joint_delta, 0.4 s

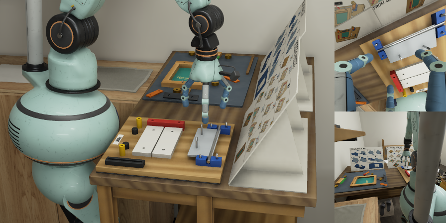R joints 54 21 121 7 35 126, 233 -337 107, 0 0 -100, -99 11 0, 110, tips 0 -51 146, 60 35 147, -60 35 147. Torso joints 304. Base. Camera -561 -1524 766, 44 79 -42, 86 -50 -3

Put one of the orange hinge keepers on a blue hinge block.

R501500500501500500532t500471502i511506500m489506500 B500500500
